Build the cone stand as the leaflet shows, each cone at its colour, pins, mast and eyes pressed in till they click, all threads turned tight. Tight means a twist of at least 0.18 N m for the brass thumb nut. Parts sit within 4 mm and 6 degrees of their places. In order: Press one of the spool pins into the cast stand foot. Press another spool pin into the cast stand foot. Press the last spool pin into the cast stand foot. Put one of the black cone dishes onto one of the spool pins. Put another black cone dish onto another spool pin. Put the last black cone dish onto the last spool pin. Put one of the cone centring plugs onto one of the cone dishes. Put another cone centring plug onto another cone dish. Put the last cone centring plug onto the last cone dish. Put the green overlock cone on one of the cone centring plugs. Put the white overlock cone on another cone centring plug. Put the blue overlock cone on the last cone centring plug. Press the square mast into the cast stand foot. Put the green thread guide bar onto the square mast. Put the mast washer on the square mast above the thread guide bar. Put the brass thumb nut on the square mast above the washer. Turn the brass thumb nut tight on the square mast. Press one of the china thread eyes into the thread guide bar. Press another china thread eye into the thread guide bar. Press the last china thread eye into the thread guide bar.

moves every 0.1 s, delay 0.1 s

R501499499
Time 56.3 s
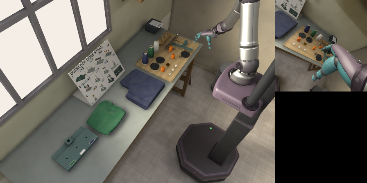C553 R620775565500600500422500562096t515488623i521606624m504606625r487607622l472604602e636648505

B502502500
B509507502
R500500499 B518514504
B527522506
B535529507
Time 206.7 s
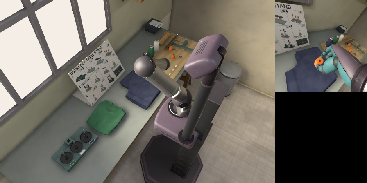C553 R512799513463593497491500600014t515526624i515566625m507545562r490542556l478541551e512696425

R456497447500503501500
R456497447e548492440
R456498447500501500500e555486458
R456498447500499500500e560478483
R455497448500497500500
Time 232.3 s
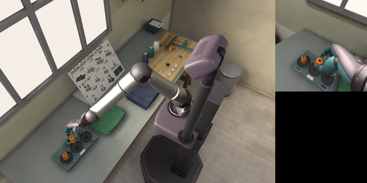C553 R407805394484593466409500542014t515527624i515566625m506545563r490542556l478542551e506701426

hold
hold
hold
R501506501
R501514501
R502525500
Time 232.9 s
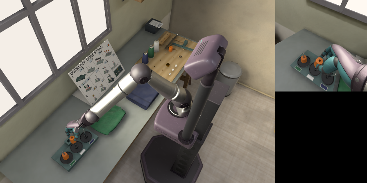C553 R407807394484593466409500542014t515527624i515566625m506545563r490542556l478542551e505702425

R502533500
R502536500
R502534501
R501525500
R501517500
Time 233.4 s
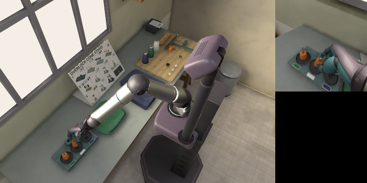C553 R408821394484593466409500541014t515527624i515566625m506545563r490542556l478542551e503710409

R501510500
R502506501
R502504501
hold
hold
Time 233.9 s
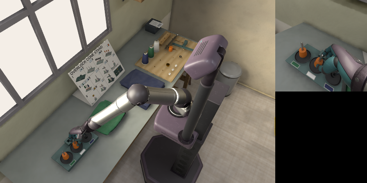C553 R408825394484593466409500542014t515527624i515566625m506545563r490542556l478542551e503713403

hold
R501499500t501506499i501494499
Rt499500500i500499500
R501498500t500498500i500502500
R502497500t500496500i500504500
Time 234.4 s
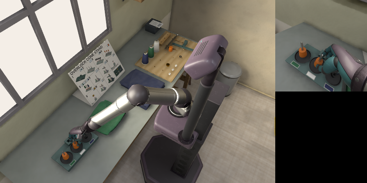C553 R407825394484593466409500542016t515525624i515567626m506545563r490542556l478542551e502713404

R502490500t500492500i500509500m500499503r500499502l500499501
R503482502m500499507r500497503l501497503
R506473507500501500500t500496500m500498507r500499506l500499504
R512468515500502500500i500501500m500499507r500499504l500499503
R521469527500504500500r500500503l501499506
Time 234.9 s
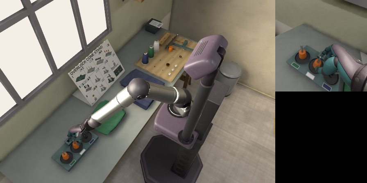C553 R409817396484593466410500543027t515518624i515576626m506543571r490540561l478540554e504706413

R531474538500505500500m500501503r500500502
R538484548500506500500r500500502
R542491553500506500500r500500502
R543496556500507500500m500500501r500500502
R543497557500507500500e519497478
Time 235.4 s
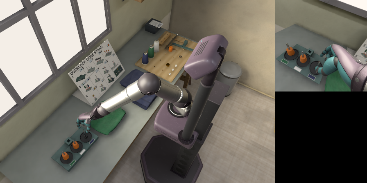C553 R423810415481593467413500550027t515518624i515576626m506544574r490540565l479539559e517699406

R543499558500508500500r500500502e513498486
R543500557500508500500e509498492
R543501557500509500500e505498497
R543501556500509500500e501498502
R543501557500510500500e498498506
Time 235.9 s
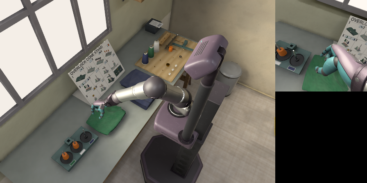C553 R443810442476592470421500561027t515518624i515576626m506544574r491540566l479539559e521698402

R543500556500510500500e496498509
R543500557500510500500e493498512
R543500556500510500500e491499515
R543501557500511500500e488500519
R544501556500511499500e486501522
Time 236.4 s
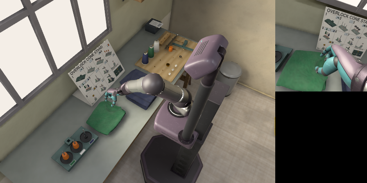C553 R459810464472592474430499572027t515518624i515576626m506544574r491540566l479539559e518697408

R544501556500511499500e483502525
R544500556500511500500e482504528
R543500557500511500500e481505532
R543500557500511500500e481506536
R543501557500512500500e481507539
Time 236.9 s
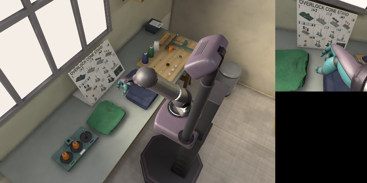C553 R477811489469593478443500582027t515518624i515576626m506544574r491540566l479539559e510699421

R543501556500512500500e482509542
R543501556500512500500e484510544
R544500556500512500500e486511547
R544500556500512500500e488512549
R544500556500512500500e491513550
